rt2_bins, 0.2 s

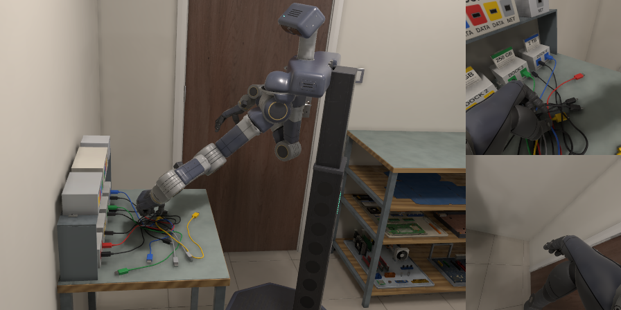R 390 -279 134, 0 0 -100, 100 0 0, 96, tips 15 -12 123, 21 106 124, 4 106 125, -13 107 122, -28 104 102. L 408 451 55, -3 -48 -88, -100 7 0, 3, tips 15 -34 124, 16 -60 126, 6 -44 74, -10 -40 66, -22 -39 60. Base. Camera -224 1760 834, 26 -90 -36, -95 -30 8

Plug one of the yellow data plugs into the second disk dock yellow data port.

0 128 128 128 128 128 128 0 128 128 128 128 128 128 128 128 128 128 128 128 128 128 128 128 124 120 128 128 128 245 128 128 128 128 128 128 128 128 128 128 128 128 128 128 128 128 128 128
